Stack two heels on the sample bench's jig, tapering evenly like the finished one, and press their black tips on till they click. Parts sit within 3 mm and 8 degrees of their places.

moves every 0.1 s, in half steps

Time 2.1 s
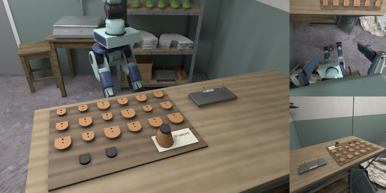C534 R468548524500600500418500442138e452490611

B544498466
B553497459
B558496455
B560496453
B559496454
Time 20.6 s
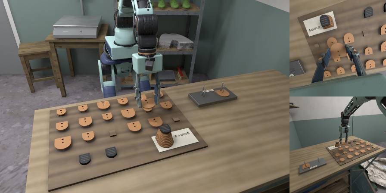C534 R506618422504599487406500466059e484519512

R589500556
R587500556
R589500556
R589500554
R589502554
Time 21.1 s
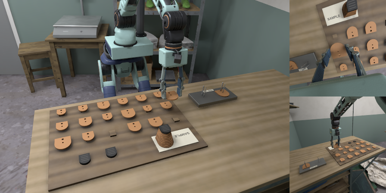C534 R528618436504599487406500466059e495514520

R587500554
R587500556
R587500556
R589500554
R589500554
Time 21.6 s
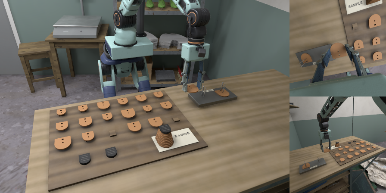C534 R555618452504599487406500466059e505513527

R587500554502502500500
R578502549
R564506539
R545510528
R527514516
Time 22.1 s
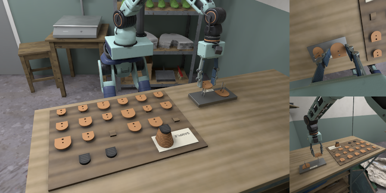C534 R572620463504599488406500467059e514515531

R513510506
R505506503
hold
R500500500
hold
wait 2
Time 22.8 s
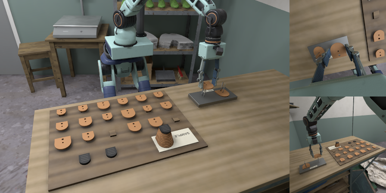C534 R573621463504599488406500467059e515516531

R500506500
R500510502500502502500
R500512502
R500510500
R498510498
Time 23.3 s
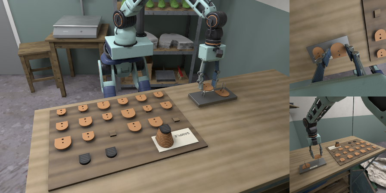C534 R573624463503599488405499468059e516517531

R498508500
hold
R500502500
hold
hold
R500510500
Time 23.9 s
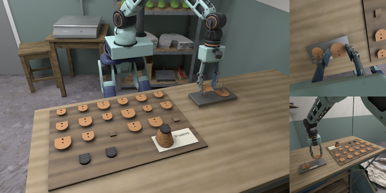C534 R573625463503599488405499468059e516517530

R500522500
R500534500
R500538500
R500538498
R502534500
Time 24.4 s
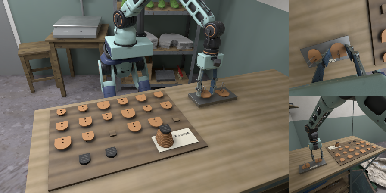C534 R573634463503599488405499468059e518520528

R502526500
R500518500
hold
R500502498
hold
hold
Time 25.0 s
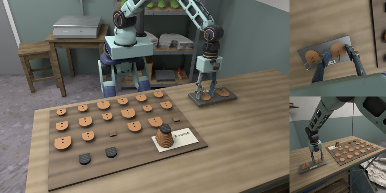C534 R573637463503599488405499468059e519522527

R500502500500500500513
hold
hold
hold
hold
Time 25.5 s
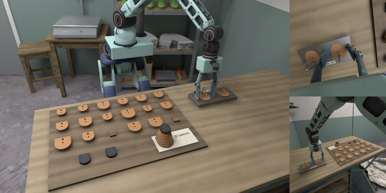C534 R573637463503599489405499468072e519522527

hold
R500492500
R500478500
R500454500
R498430498
R476428491
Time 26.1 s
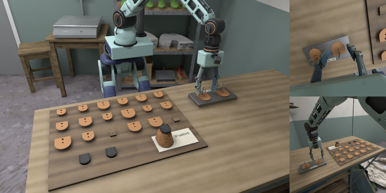C534 R573630463503599488405499468072e517518529

R444442478
R418468468502500502500
R406488463504498501500
R399500462506498501500
R399500462504500501500
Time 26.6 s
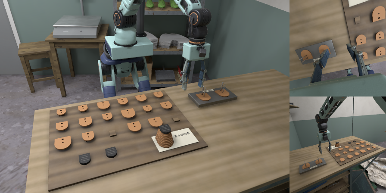C534 R551620455503600491406500467072e504512528

R401500462505500503500
R401500462
R401500460504500501500
R401500462504500501500
R399500460
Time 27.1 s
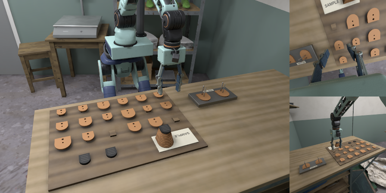C534 R527619446502600494406500467072e493511523

R399500462503500504500
R399500462505500503500
R401502460
R405510461504500501500
R406524465
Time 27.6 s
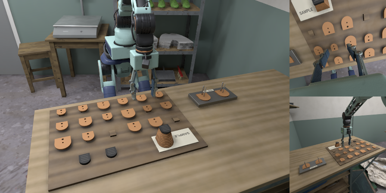C534 R496620435501600499406500466072e483514515

R423538471502500502500
R446546480
R472544488500500502500
R487534496
R496520499
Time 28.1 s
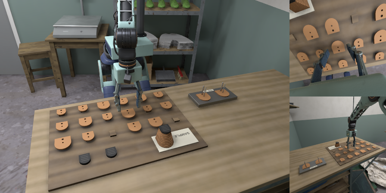C534 R483631430500600500406500466072e478521509

R500510500
hold
hold
hold
hold
R500510502
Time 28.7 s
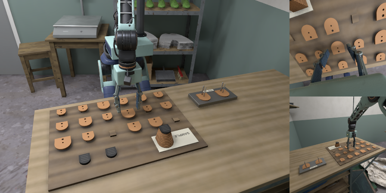C534 R483632430499600500406500466072e478521508

R500522502
R500526500
R500522500
R500516500
R500508500
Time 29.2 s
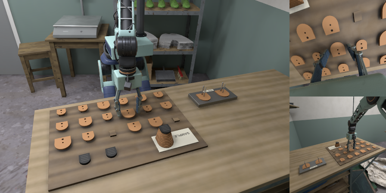C534 R483638430499600500406500466072e478523507

hold
R500500500
hold
hold
R500500500500500500476
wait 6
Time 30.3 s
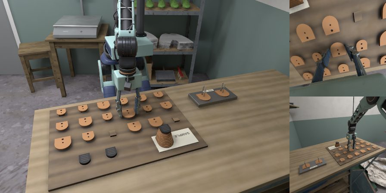C534 R483638430499600500406500466057e478523507

hold
hold
hold
R500492500
R500480500
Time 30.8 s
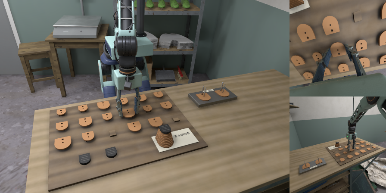C534 R483638430500600500406500466056e478523507

R504458501
R509432505
R528424512
R556436522
R579458531
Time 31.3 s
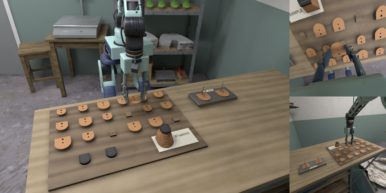C534 R492620433500600499406499466056e480516513

R592480537
R597496538
R599500538
R599500538
R597500538
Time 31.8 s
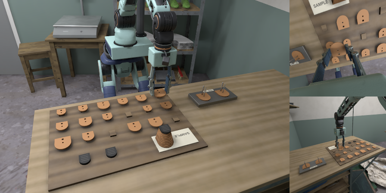C534 R519619444499600500406499466056e491513519

R599500540500498498500e545500520
R599500540
R599500538
R599502538
R597502538
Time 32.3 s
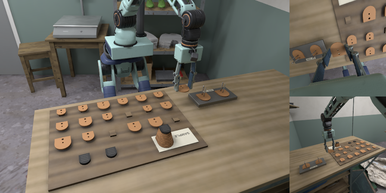C534 R546619454499600499406499466056e503514524

R599500538502500498500
R599500538
R599500538
R599500540
R599500540
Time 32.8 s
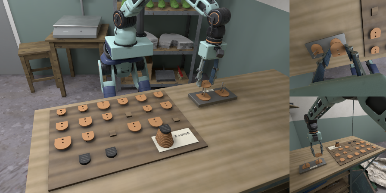C534 R570619463500600500406500466056e515520526

R596500536
R594500537
R586502534
R571506526
R551510519
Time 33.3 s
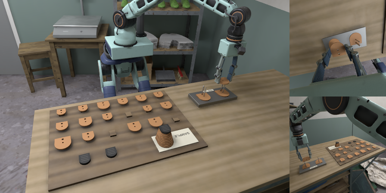C534 R595620473500600500406500466056e528531528

R530514512
R513512504
R504506501
hold
hold
hold
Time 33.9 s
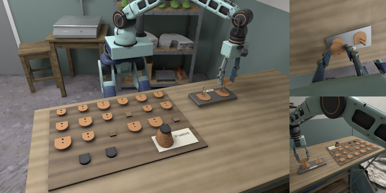C534 R598622474500600500406500466056e531533528

R502500500
hold
R500500500
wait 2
R500502498500502502500
R497506496
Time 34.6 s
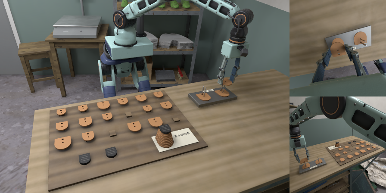C534 R598622474500600500406500466056e531534528

R500510498
R500510498
R500508500
R500508500
hold
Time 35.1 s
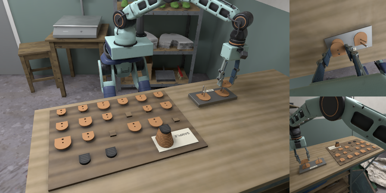C534 R598625473500600500406500467056e532535528

R500502500
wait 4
R500500502
hold
hold
hold
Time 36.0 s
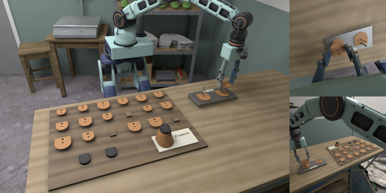C534 R598625474500600500406500467056e532535528

R500510500
R498520502
R498530502
R500532502
R500534502
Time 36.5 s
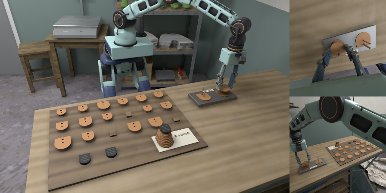C534 R598630474500600500406500467056e532537527

R500532500
R500526500
R500516500
R500506500
hold
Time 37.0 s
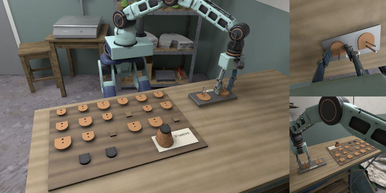C534 R598636474499600500406500467056e533539527

R500500500
hold
R500500500500500500516
hold
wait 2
R500498500
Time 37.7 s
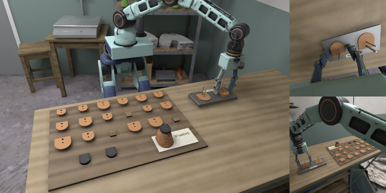C534 R598636474499600500406500467072e533539527

R500486500
R498468500
R496440499
R487424496
R459436480498500500500
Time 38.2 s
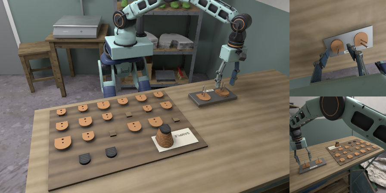C534 R597624473500600500406500467072e531534528

R428462462
R410484453496500499500
R408496451493500497500
R404498452494500499500
R404498452494500499500
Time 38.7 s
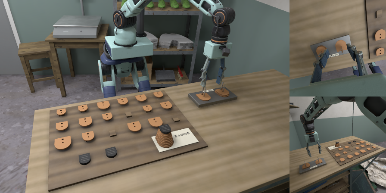C534 R576619463501600496406500467072e517520527

R404500450494500499500
R406500451493500497500
R408500451491500497500
R404498450492500499500
R404498452494500499500
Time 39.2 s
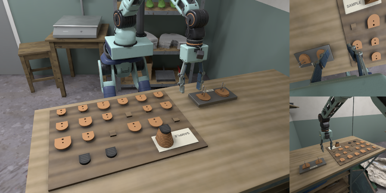C534 R548619448504599488406500466072e504513526

R404500450494502499500
R404500450492502499500
R406498449491500497500
R402498450493500497500
R404500450494500499500
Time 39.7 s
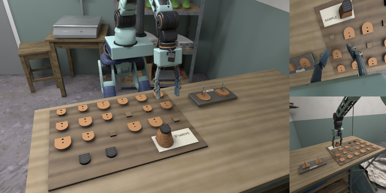C534 R524619436506598483406500467072e491510522

R406500451492500499500
R406500451492500499500
R404498452491500497500
R404500450491500497500
R406498451493500497500
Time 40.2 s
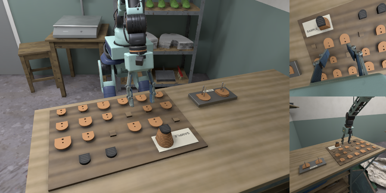C534 R495619421509597475406500466072e478512517

R408498451494500499500
R406500451492500499500
R404498450491500497500
R406498451491500497500
R404500450491500497500
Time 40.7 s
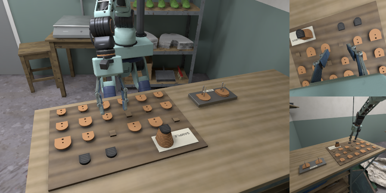C534 R469618408511595469406500466072e465518511

R406500451491500497500
R404498452491500497500
R406500451492500499500
R408504451492502499500
R408516451491502497500
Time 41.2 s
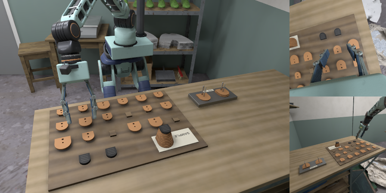C534 R443619395513592463406500466072e451530504

R415526456493500497500
R432540466496500499500
R458548476496500501500
R480542487
R491526495
